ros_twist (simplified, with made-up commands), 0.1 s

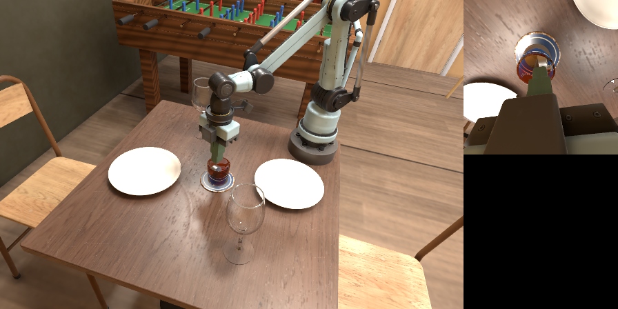R 256 246 85, 0 0 -100, 91 -42 0, 0. Camera 84 835 614, 17 -75 -64, -96 -28 8

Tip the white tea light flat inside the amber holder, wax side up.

twist: {linear: {x: 0.004, y: 0.006, z: -0.031}, angular: {x: 0.00, y: 0.00, z: 0.00}}
gripper: {position: 0.000}
